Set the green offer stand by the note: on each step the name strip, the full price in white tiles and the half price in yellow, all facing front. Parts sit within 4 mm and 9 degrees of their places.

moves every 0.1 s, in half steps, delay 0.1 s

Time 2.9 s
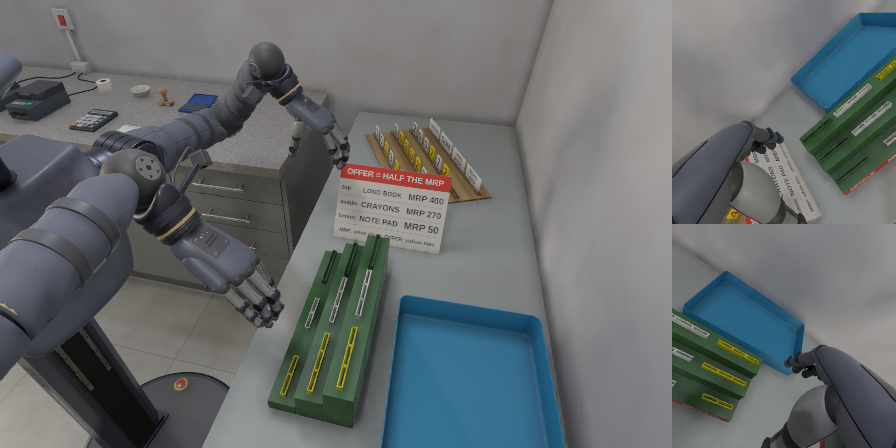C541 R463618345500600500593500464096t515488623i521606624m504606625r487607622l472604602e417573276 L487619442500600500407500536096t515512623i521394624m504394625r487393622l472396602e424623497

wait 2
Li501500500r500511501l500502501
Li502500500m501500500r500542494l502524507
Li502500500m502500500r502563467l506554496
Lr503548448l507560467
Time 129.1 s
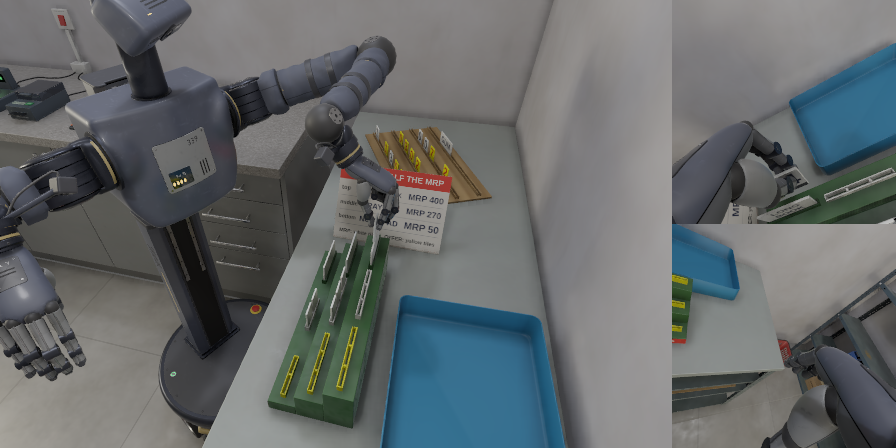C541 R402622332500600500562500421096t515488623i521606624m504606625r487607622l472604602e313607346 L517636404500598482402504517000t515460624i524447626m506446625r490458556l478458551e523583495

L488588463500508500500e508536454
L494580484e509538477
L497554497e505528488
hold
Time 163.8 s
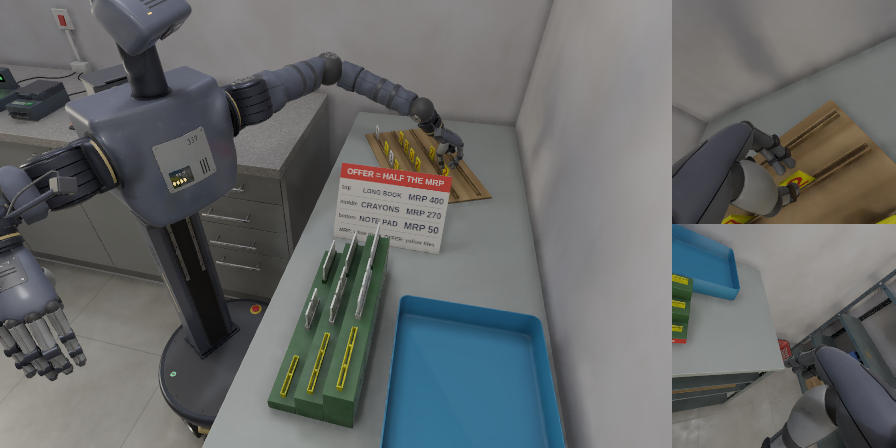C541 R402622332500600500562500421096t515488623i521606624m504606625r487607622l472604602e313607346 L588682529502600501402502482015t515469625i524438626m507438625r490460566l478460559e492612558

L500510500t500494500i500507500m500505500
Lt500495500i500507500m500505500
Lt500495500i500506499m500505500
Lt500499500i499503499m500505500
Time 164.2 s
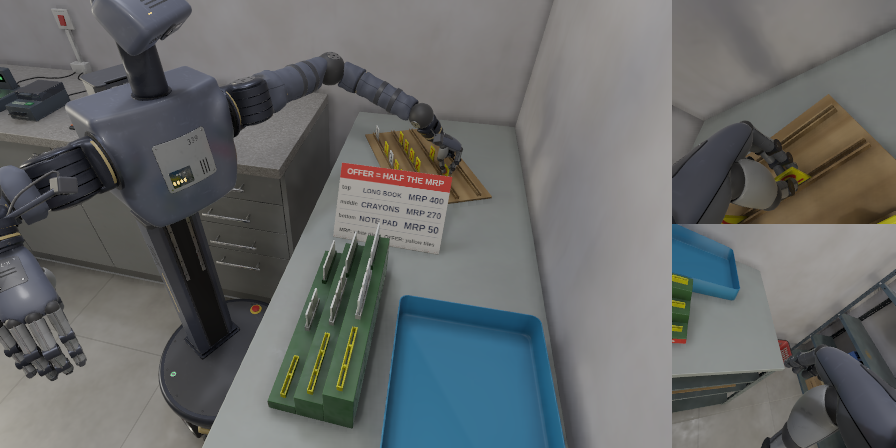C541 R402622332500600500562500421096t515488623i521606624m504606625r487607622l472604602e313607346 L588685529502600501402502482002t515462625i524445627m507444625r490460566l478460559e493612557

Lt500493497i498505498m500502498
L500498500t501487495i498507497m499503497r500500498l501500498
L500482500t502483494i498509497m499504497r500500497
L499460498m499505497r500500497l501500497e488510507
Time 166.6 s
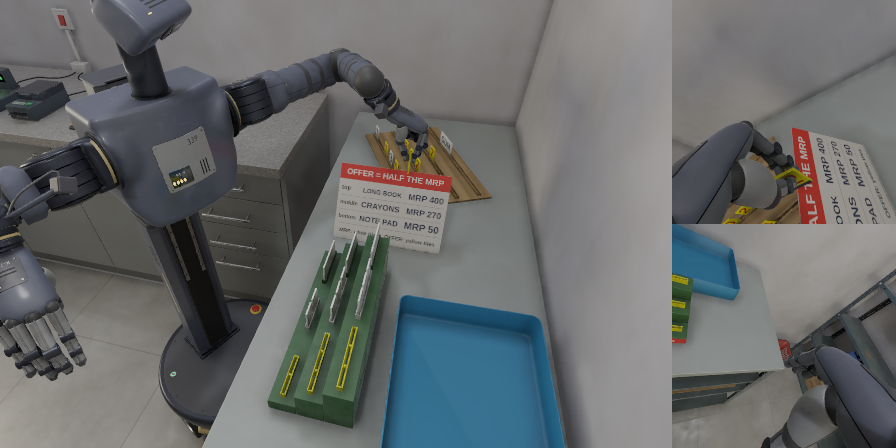C541 R402622332500600500562500421096t515488623i521606624m504606625r487607622l472604602e313607346 L544638471504600500400504498000t515461624i524448626m507446625r490457556l478458551e503606549

L436508405e560456416
L437508406500504500500e557456406
L439512405500506500500
L439514405498506501500
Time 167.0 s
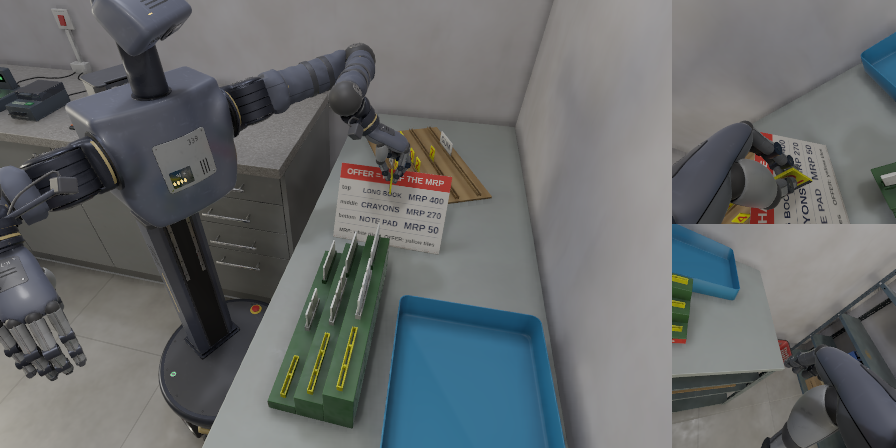C541 R402622332500600500562500421096t515488623i521606624m504606625r487607622l472604602e313607346 L530639451505600500400505501000t515461624i524448626m507446625r490457556l478458551e515598531

L439516405498506501500
L442516405500506500500e529474376
L442518405500506500500e518478372
L442520405500506500500e506474373
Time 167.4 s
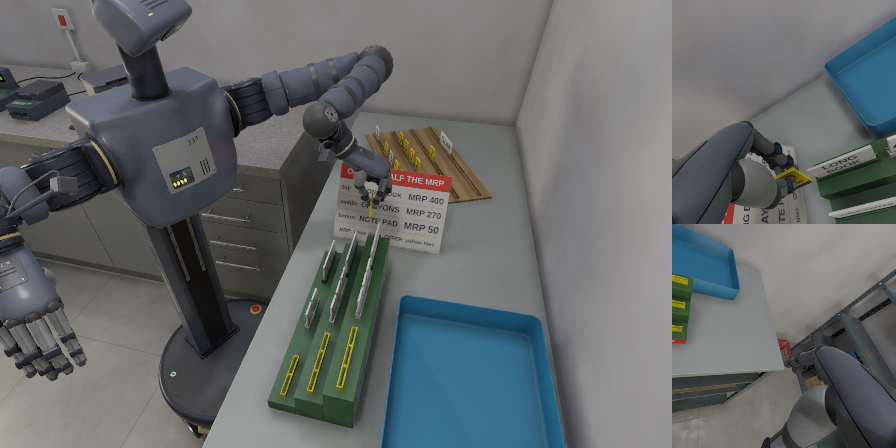C541 R402622332500600500562500421096t515488623i521606624m504606625r487607622l472604602e313607346 L517643431505600500400505506000t515461624i524448626m507446625r490457556l478458551e523592505

L443524404498506501500e493474373
L446524404498506501500e484480378
L446526404500506500500e479494382
L444528406500506500500e468490384
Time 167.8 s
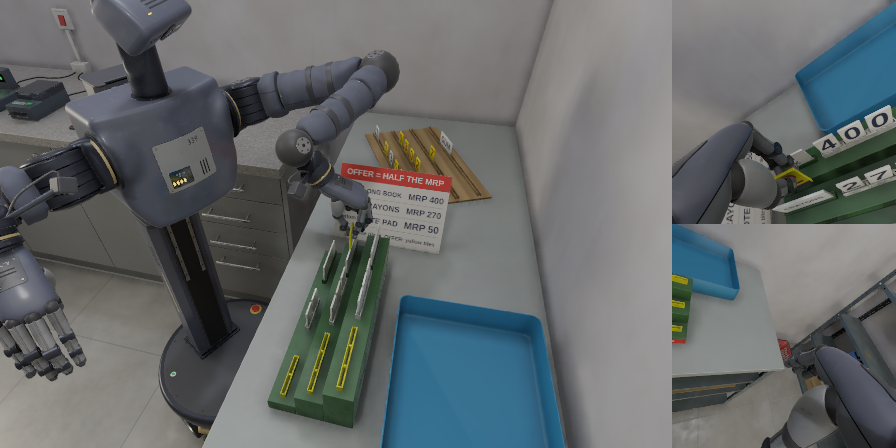C541 R402622332500600500562500421096t515488623i521606624m504606625r487607622l472604602e313607346 L505648410504600499401504510000t515461624i524448626m507446625r490457556l478458551e523587478

L447530406e460492390
L449530405497506500500e456504398
L450534406499506498500
L450536406499506498500
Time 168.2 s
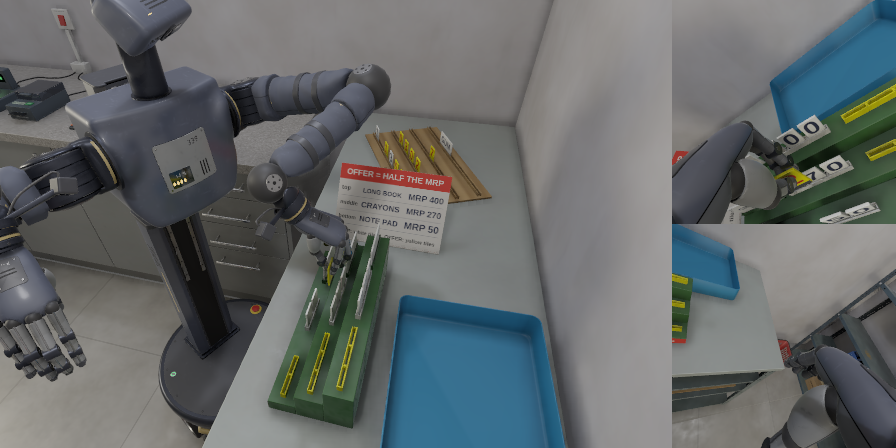C541 R402622332500600500562500421096t515488623i521606624m504606625r487607622l472604602e313607346 L493654390505600500401505514000t515461624i524448626m507446625r490457556l478458551e515586454

L452536405498506501500t503485494
L452536405498506501500
L454542408499506498500e445558428
L458548418499506498500e454586442
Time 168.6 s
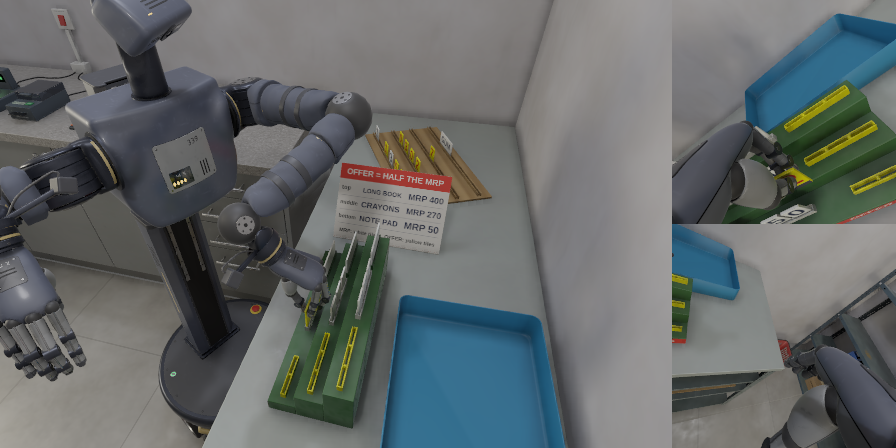C541 R402622332500600500562500421096t515488623i521606624m504606625r487607622l472604602e313607346 L483662369505600499402505517000t515461624i524448626m507446625r490457556l478458551e503593436

Re500500500 L470552442e466594463
L484552469497502500500e480582483
Re502506499 L495534488e492552496
hold
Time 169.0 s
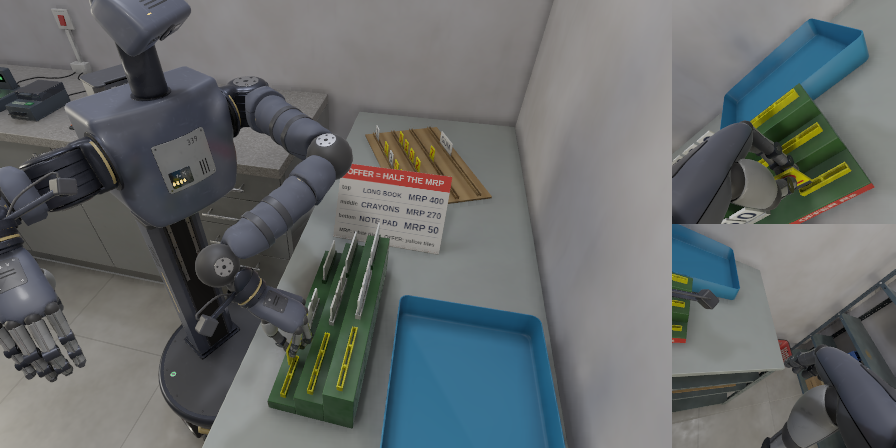C541 R402622332500600500562500421096t515488623i521606624m504606625r487607622l472604602e313608346 L476673356505600499402505520000t515461624i524448626m507446625r490457556l478458551e495611426

L501500502
hold
hold
hold
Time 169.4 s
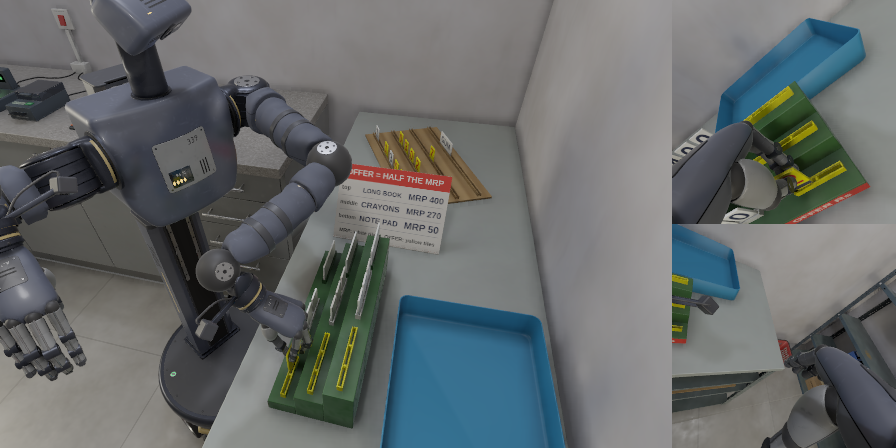C541 R402622332500600500562500421096t515488623i521606624m504606625r487607622l472604602e313607346 L475674356505600498402505520000t515461624i524448626m507446625r490457556l478458551e495613426

L503500500499496498500
L503504503495492497500e497516500
L500508503493490498500
L500510500e498522501
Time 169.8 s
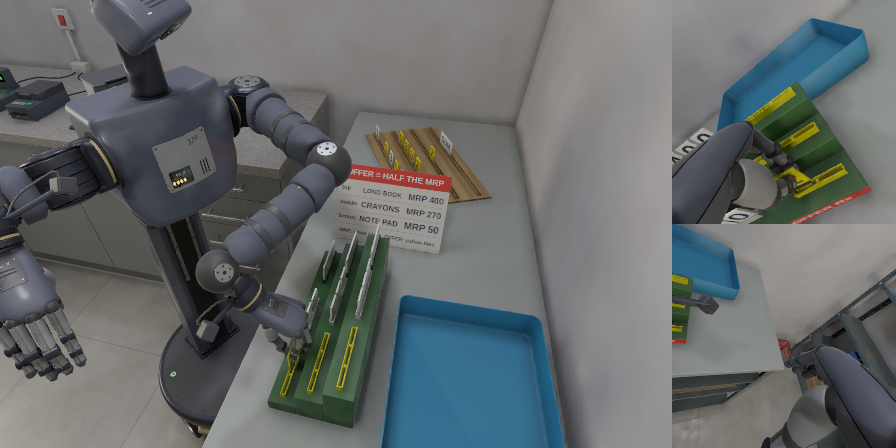C541 R402622332500600500562500421096t515488623i521606624m504606625r487607622l472604602e313607346 L476674356506600497402507518000t515461624i524448626m507446625r490457556l478458551e495615426

L500512500e498522501
L500512500e498520501
L500510500e498514501
L501510502e500516503
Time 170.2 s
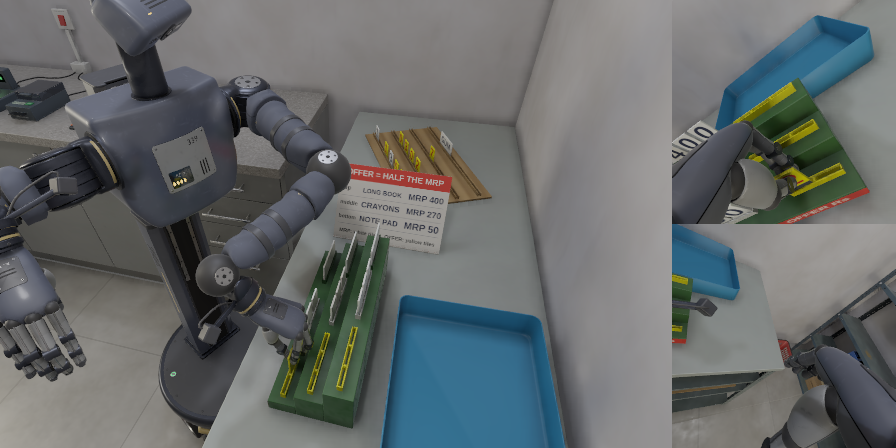C541 R402622332500600500562500421096t515488623i521606624m504606625r487607622l472604602e313607346 L476677356507600496401507515000t515461624i524448626m507446625r490457556l478458551e494619427

L501510502
hold
hold
hold
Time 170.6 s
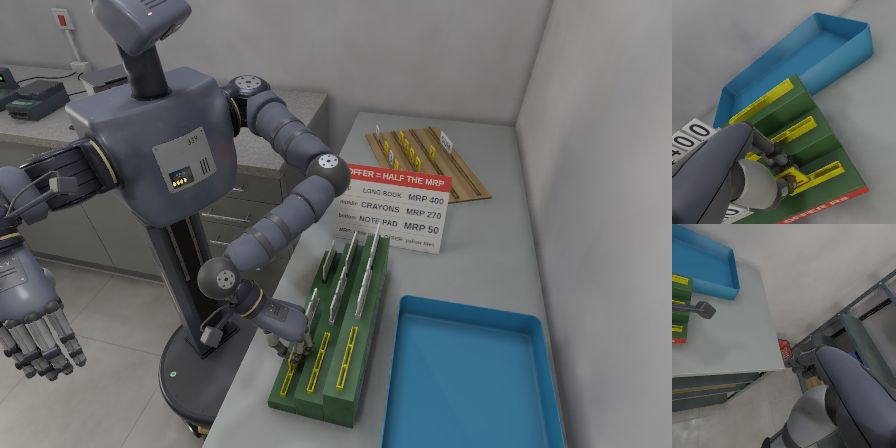C541 R402622332500600500562500421096t515488623i521606624m504606625r487607622l472604602e313607346 L476679356507600495401507515000t515461624i524448626m507446625r490457556l478458551e494621427

L498500501t502492497i499505498m499503498
L498502501t500499500i500501500m500501500
Lt500501500i500498500m500499500
L500502500t500502500i500496500m500497500
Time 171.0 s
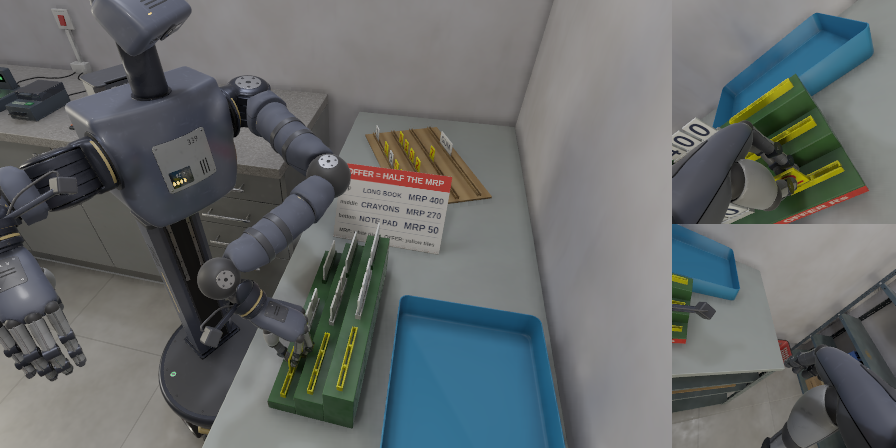C541 R402622332500600500562500421096t515488623i521606624m504606625r487607622l472604602e313607346 L476679356507600495401507515001t515462624i525447626m506445625r490457556l478458551e494621427

Lt500503500i500498500m500496500
Lt500506500i500489499m500493500r500501502l500501501
Lt500507499i501487498m500496500r500501504l500501504
Lt500503499i500489499r500503504l500501503
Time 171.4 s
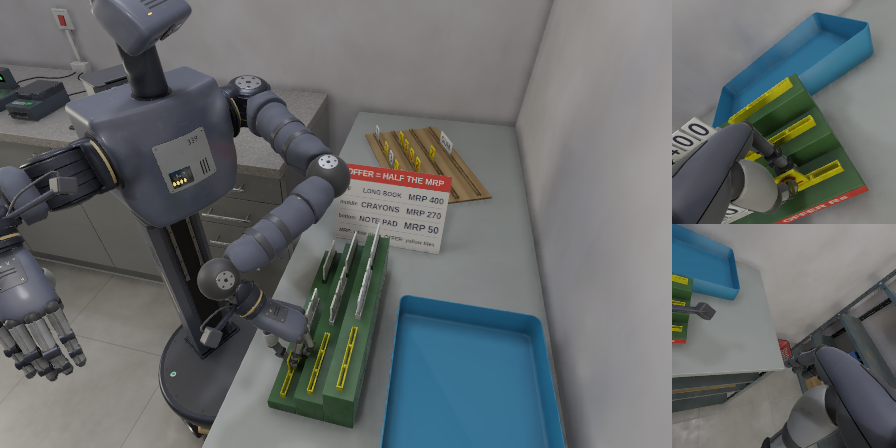C541 R402622332500600500562500421096t515488623i521606624m504606625r487607622l472604602e313607346 L476679356507600495401507515008t515466625i524445627m507440625r490458556l478459551e494622427

Lt500501500i500497500r500501506l501501505
Lt500499500i499502500r500500504
Lt500499501r500500504l500500503
Lm500499500r500500502l500500502
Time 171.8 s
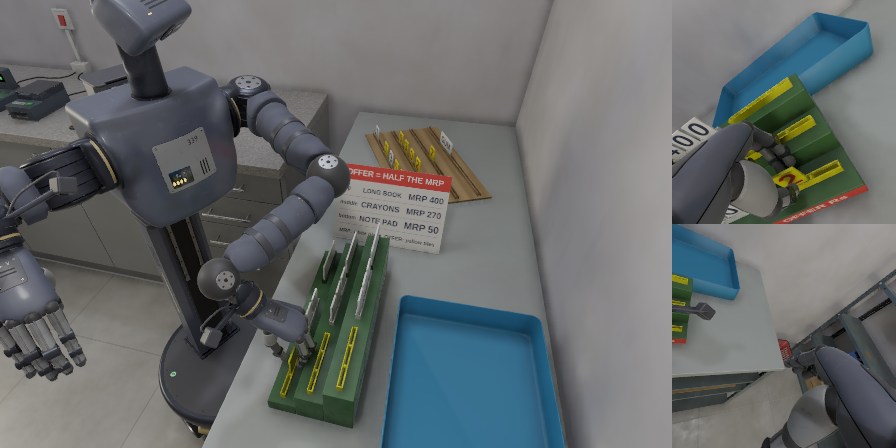C541 R402622332500600500562500421096t515488623i521606624m504606625r487607622l472604602e313607346 L476679356507600495401507515017t515469624i524436625m507438625r490459563l478460557e494622427

Lr500500502
L500494500
L500470500r500500501
L501442502l501501501
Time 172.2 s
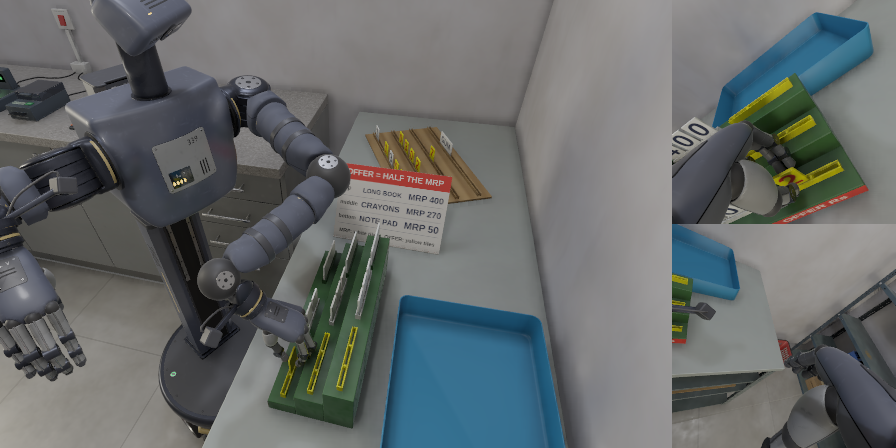C541 R402622332500600500562500421096t515488623i521606624m504606625r487607622l472604602e313607346 L476679356507600495401507515016t515468625i524438625m507438625r490459565l478460559e494621427

L508414509500498500500
L514400522498496501500e523444512
Re501500502 L527406545497494500500e540422532
L542426566497494500500e555408553
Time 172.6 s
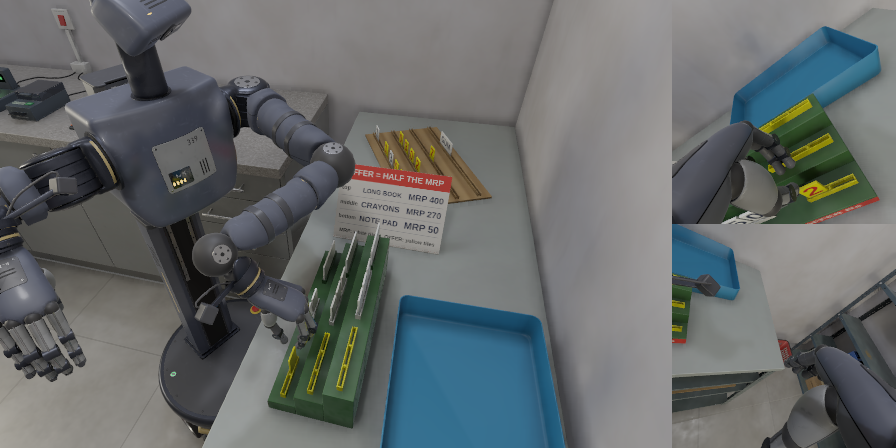C541 R402622332500600500562500421096t515488623i521606624m504606625r487607622l472604602e313607346 L477662358506600495401507514016t515468625i524438625m507438625r490460566l479461560e497613428

L554450586498496501500e558402572
L558470595500496503500e556410586
L561480600500494503500e550426594
L562482599498494501500e547442599
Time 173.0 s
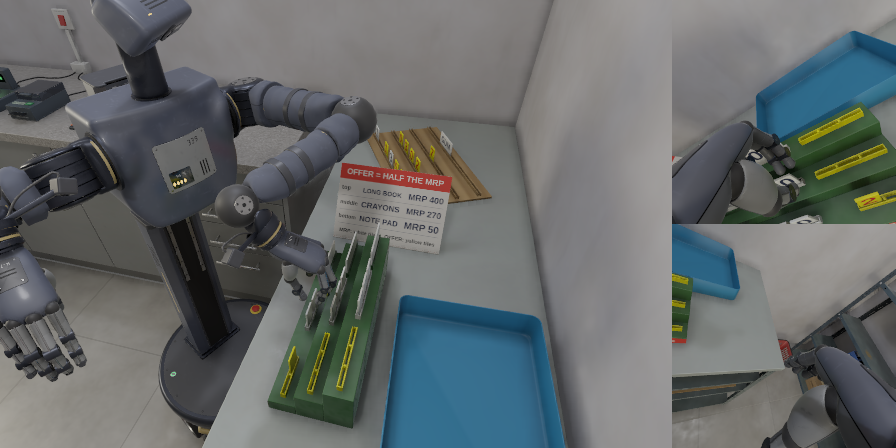C541 R402622332500600500562500421096t515488623i521606624m504606625r487607622l472604602e313607346 L487651374506600493401507510015t515468625i524438625m507438625r490460566l479461560e509594443

L561486600498494501500e546468605
L561486600498494501500e543486610
L562486599498494501500e535498614
L562488599500494500500e529498622
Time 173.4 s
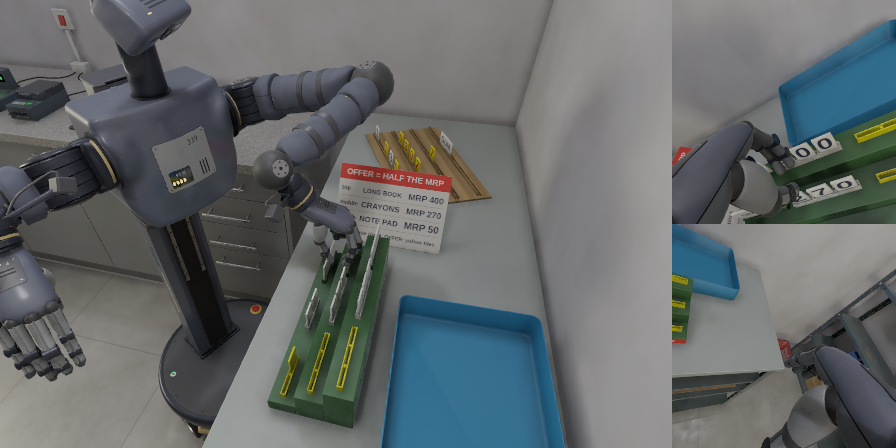C541 R402622332500600500562500421096t515488623i521606624m504606625r487607622l472604602e313607346 L500647395506599491400507506015t515468625i524438625m507438625r490460566l479461560e519586465

L559488599500494500500
L559488599498494501500
L559490599498494501500
L561492600498496501500e488520638
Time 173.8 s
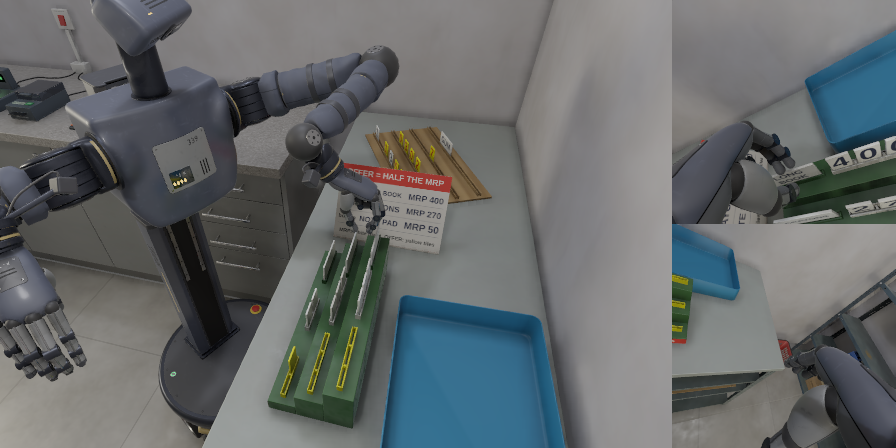C541 R402622332500600500562500421096t515488623i521606624m504606625r487607622l472604602e313607346 L514644416506599489400506502015t515468625i524438625m507438625r490460566l479461560e524587492

L562494599498496501500
L561494598498494501500
L559496599498494501500
L559498599498494501500
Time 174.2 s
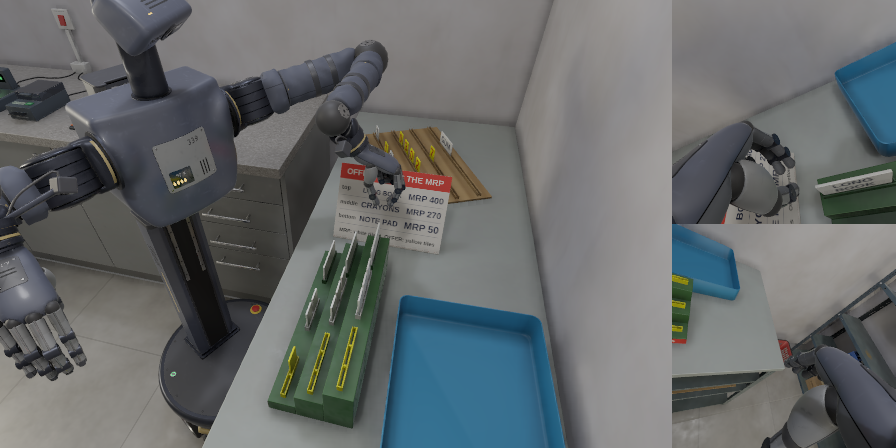C541 R402622332500600500562500421096t515488623i521606624m504606625r487607622l472604602e313607346 L527643437505599488400505498015t515468625i524438625m507438625r490460566l479461560e519593521

L561500600499494498500
L561500598499494498500
L561502598497494500500
L559504599498494501500
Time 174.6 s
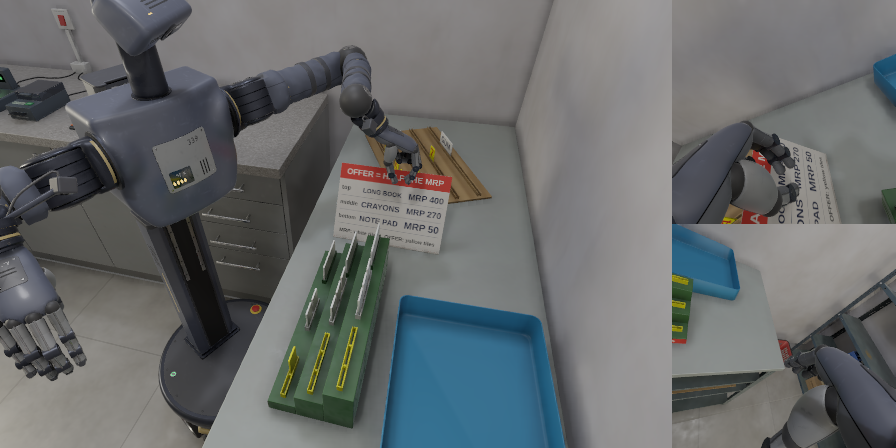C541 R402622332500600500562500421096t515488623i521606624m504606625r487607622l472604602e313607346 L540643458505599487400504494015t515468625i524438625m507438625r490460566l479461560e507604544

L561506600498494501500
L562506599497494500500e439538546
L561508598497494500500
L558510597497496500500
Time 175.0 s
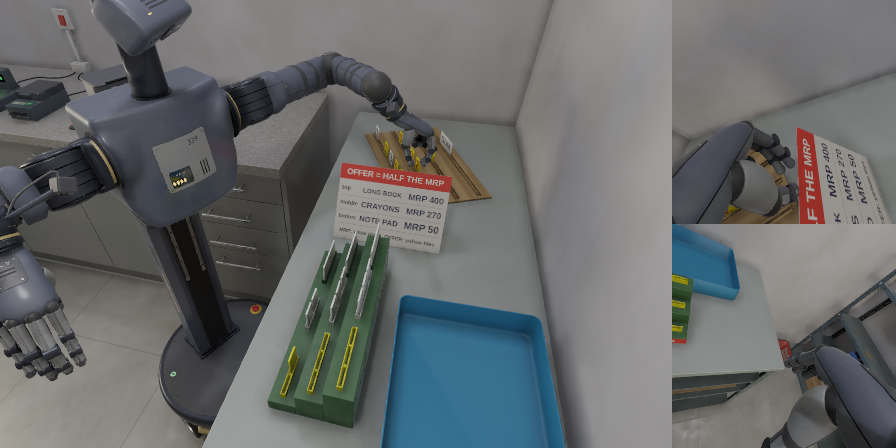C541 R402622332500600500562500421096t515488623i521606624m504606625r487607622l472604602e313607346 L553644479505599485401503490015t515468625i524438625m507438625r490460566l479461560e493612557

L559516599498496501500
L558522595497494500500e466518518
L550548581497494500500e472518513
L540576566499494498500e476516509
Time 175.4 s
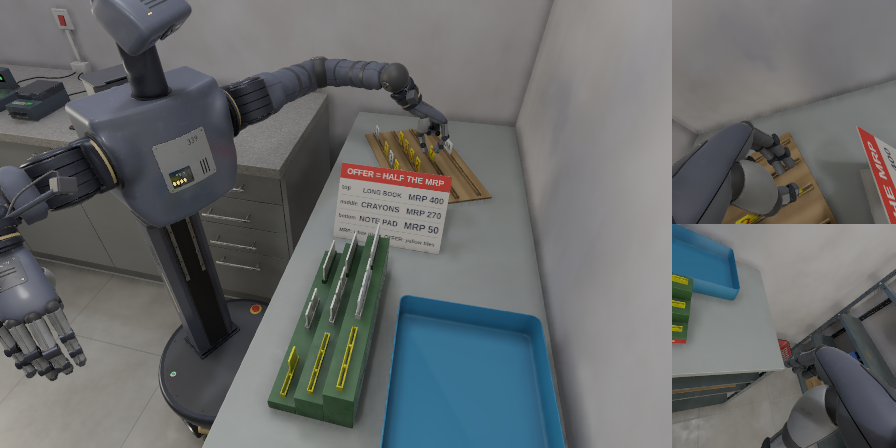C541 R402622332500600500562500421096t515488623i521606624m504606625r487607622l472604602e313607346 L566647500504598483401502486015t515468625i524438625m507438625r490460566l479461560e484617563

L526596543499494498500e482510507
L513604525497494500500
L506592510
L503570503
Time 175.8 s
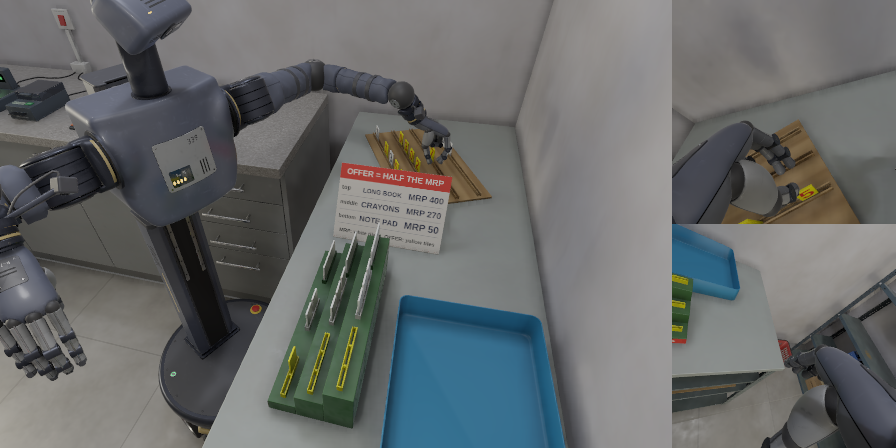C541 R402622332500600500562500421096t515488623i521606624m504606625r487607622l472604602e313607346 L572666511505598482402501482015t515468625i524438625m507437625r490460566l479461560e480619564

L500538500
L499514498
hold
hold
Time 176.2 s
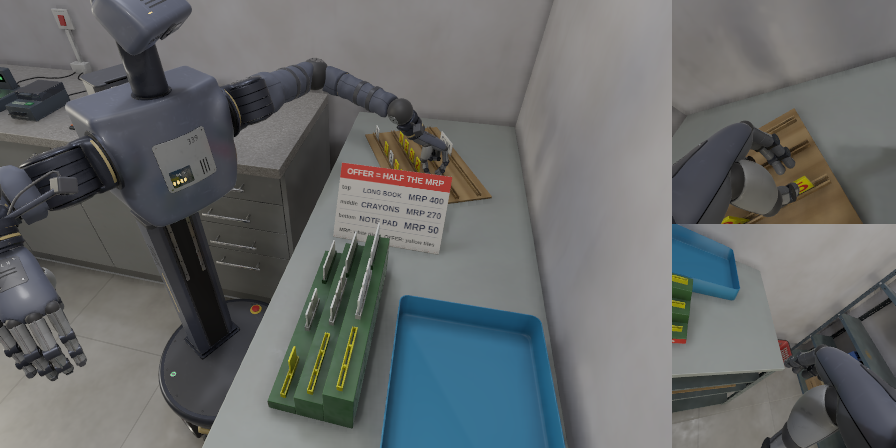C541 R402622332500600500562500421096t515488623i521606624m504606625r487607622l472604602e313607346 L572676511505598481402501482015t515468625i524438625m507438625r490460566l479461560e481618564

hold
hold
L500518500
L500536500
L498544501
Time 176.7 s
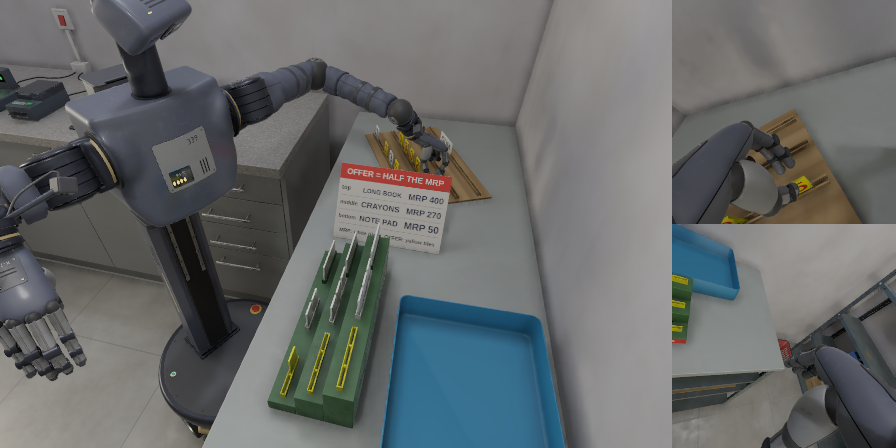C541 R402622332500600500562500421096t515488623i521606624m504606625r487607622l472604602e313607346 L572677511505598481402502482015t515468625i524438625m507437625r490460566l479461560e481618564

L501538502t500494499i500503500m500504500e507502496
L500524500i500504500e503508497
L500510500t500494500i500504500m500504500e502504499
Li500504500m500505500
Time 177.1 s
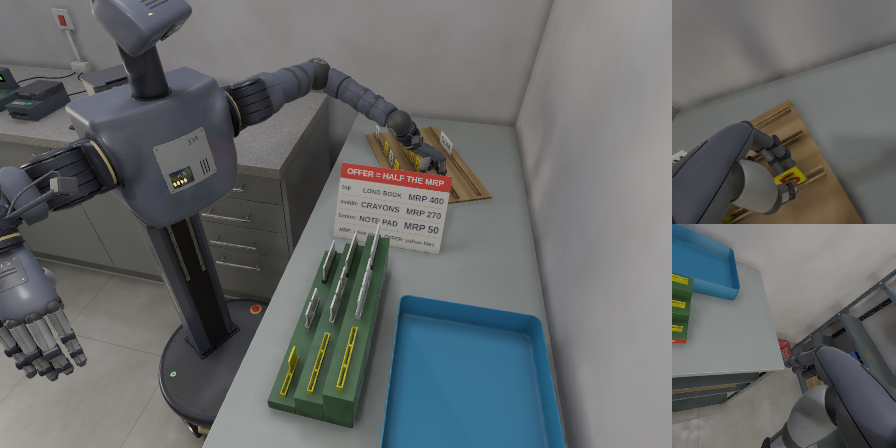C541 R402622332500600500562500421096t515488623i521606624m504606625r487607622l472604602e313607346 L572685511505598481402501482009t515464624i524440625m507440625r490460566l479461560e483618563

Lt500497500i500504500
Lt500495500i500505500m500505500
L500500500t500499500i500505500m499500500
L500498500t500496498i500501499m499501499
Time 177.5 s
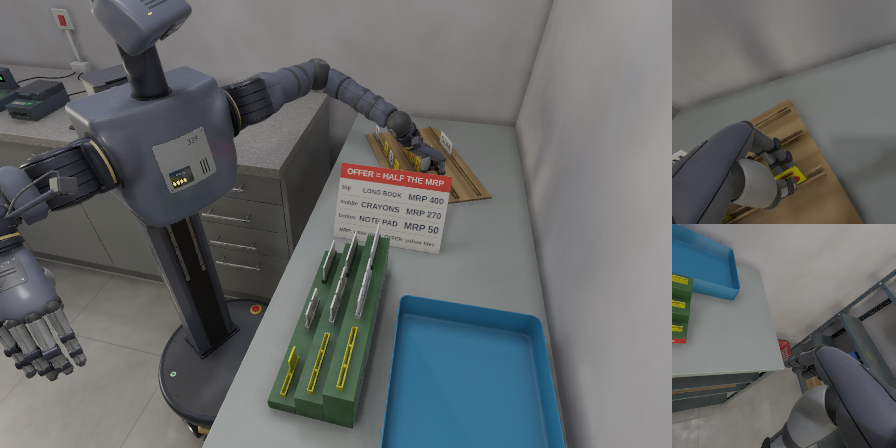C541 R402622332500600500562500421096t515488623i521606624m504606625r487607622l472604602e313607346 L572685511505598481402502482001t515461625i524445626m507445626r490460566l479461560e483618563

L500482500t501490496i499503498m499504498r500500498l500499498
L500460500t502485494i498505497m500506497r500500497l501500497
L499432498t502486495i498506498m500507497r500500497l501500497
L497410497500502500500r500500497l501500497e488508505
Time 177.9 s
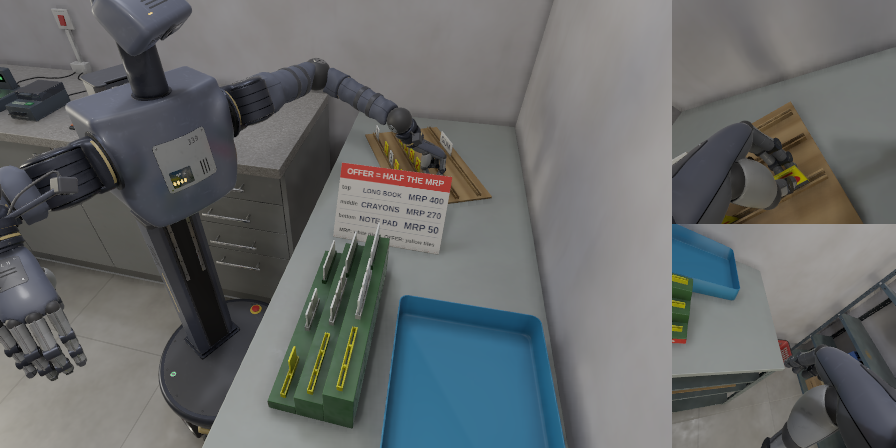C541 R402622332500600500562500421096t515488623i521606624m504606625r487607622l472604602e313607346 L572681511505598481402502482000t515460624i524445625m506445625r490460564l479461558e482618564

L495394494500504500500r500500497
L494388487500506500500i499507497r500500497l500500498
L489390478500506500500r500500497l500500498
L483396467500506500500e515498493
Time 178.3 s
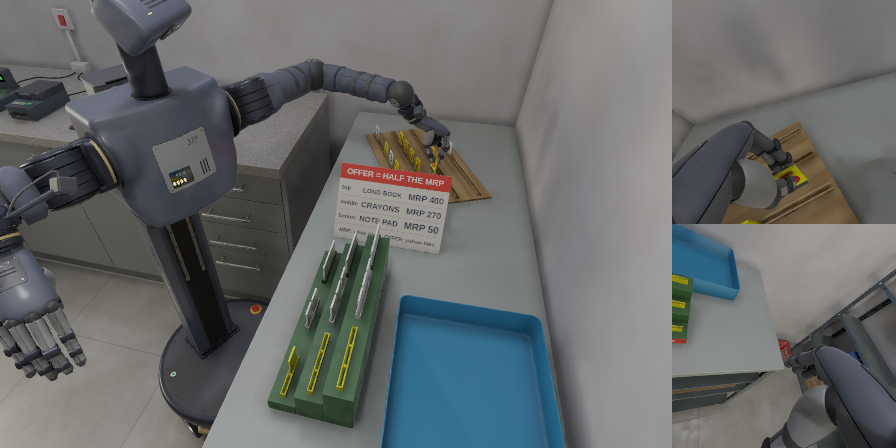C541 R402622332500600500562500421096t515488623i521606624m504606625r487607622l472604602e313607346 L571660510505598481401502484000t515460624i523445625m506446625r490460561l479461555e480619564

L470412449r500499497l500499498e524498488
L459434430500504500500
L451460416500506500500
L446480407500506500500t501487495r500499499l500499499
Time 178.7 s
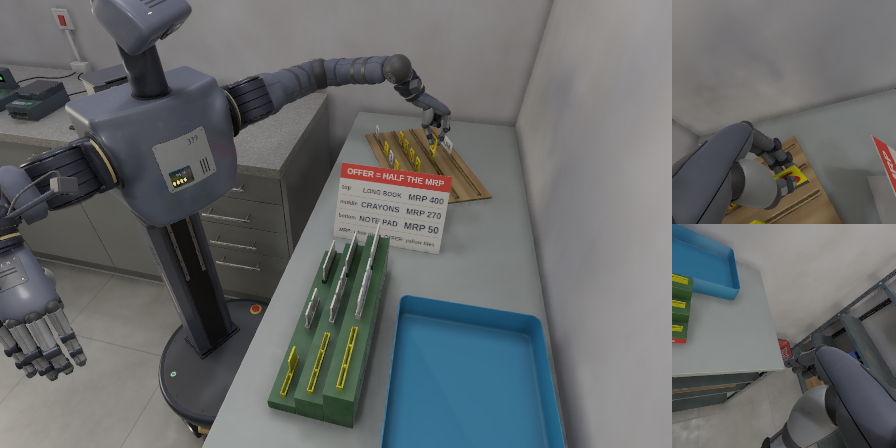C541 R402622332500600500562500421096t515488623i521606624m504606625r487607622l472604602e313607346 L565641499505598481401503487000t515460624i524445625m506445625r490459557l479460552e485617562

L442490403500506500500
L442492403500506500500
L443492401r499499499l500499499
L443492401500506500500
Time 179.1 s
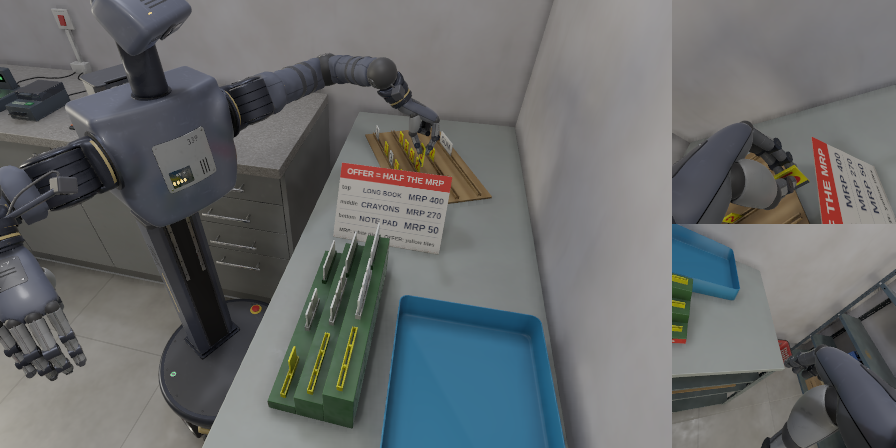C541 R402622332500600500562500421096t515488623i521606624m504606625r487607622l472604602e313607346 L553638479505598481400503492000t515460624i524445625m506445625r490458556l478459551e492612558

L442494403
L442496403498506501500
L442496403498506501500
L442498403501506502500e561452417
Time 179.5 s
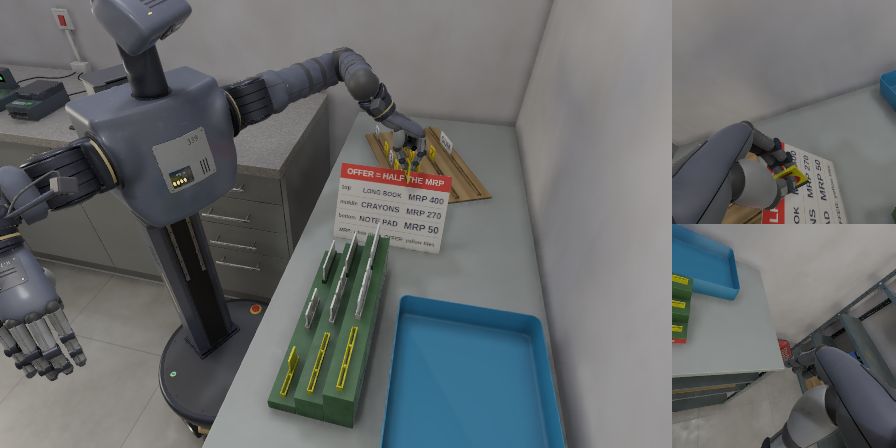C541 R402622332500600500562500421096t515488623i521606624m504606625r487607622l472604602e313607346 L541636458505598481400504495000t515460624i524445625m506445625r490458556l478458551e505605546

L443498401500506500500e557446406
L445496403500506500500
L442500403
L442502403500504500500
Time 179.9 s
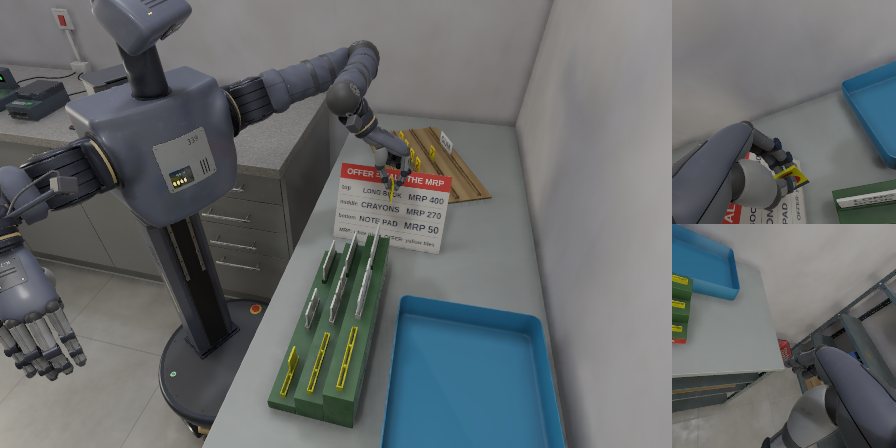C541 R402622332500600500562500421096t515488623i521606624m504606625r487607622l472604602e313607346 L529636438504598481400503499000t515460624i524445625m506445625r490458556l478458551e517594526

L442504403500506500500e526464382
L442504403497506500500e515468381
L442504403497506500500e506474380
L442504405500506500500e498482379
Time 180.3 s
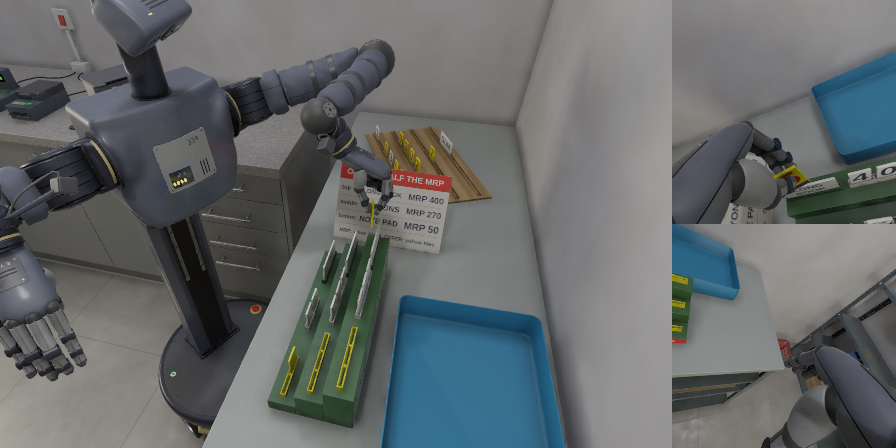C541 R402622332500600500562500421096t515488623i521606624m504606625r487607622l472604602e313607346 L516637417503598480400504503000t515460624i524445625m506445625r490458556l478458551e523587500

L443506404500506500500e489488381
L442508403498506501500e480492383
L442510403498506501500e474496388
L443512404499506498500e468500394
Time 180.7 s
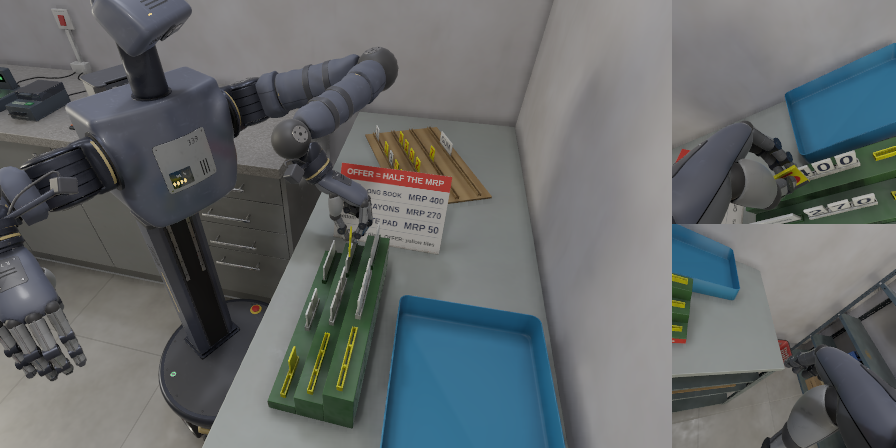C541 R402622332500600500562500421096t515488623i521606624m504606625r487607622l472604602e313607346 L504638396502598480400504507000t515460624i524445625m506445625r490458556l478458551e521584474

L443514404499506498500e461504397
L443514404
L442516405499504498500
L443518407499506498500
